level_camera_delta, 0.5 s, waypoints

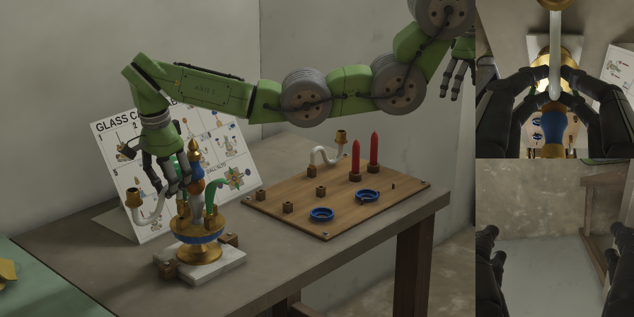R 602 717 2070, 0 100 0, -77 0 -64, 126, tips 18 -74 147, 18 74 147, -18 74 147, -18 -74 147. L -159 705 1473, 12 99 11, -68 0 74, 7, tips 19 11 146, 18 -12 146, -18 -11 146, -18 11 146. Base. Camera 1692, -1 40 92, 100 3 0

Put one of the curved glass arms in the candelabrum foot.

R500500500500500500500i500500500m500500500r500500500 L500510501499502500493t500479489i500530482m500531482r500471484 B500500500
